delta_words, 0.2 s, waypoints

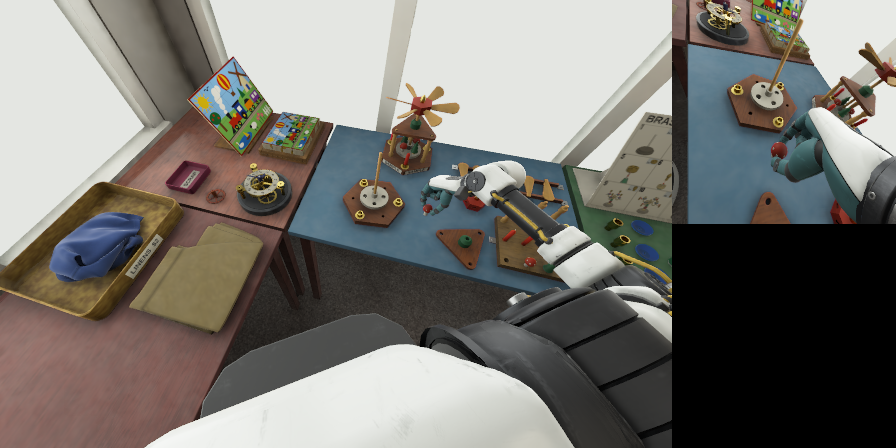R 281 622 471, -15 98 -10, -54 1 84, 12, tips 16 28 124, 16 66 125, 6 45 63, -10 43 56, -22 42 51. Base. Camera 732, 0 84 55, 100 0 0

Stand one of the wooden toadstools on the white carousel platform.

R right 2 near 1 tipaway 0 close 12t500513497i502488497m500500501r500499500l500500500
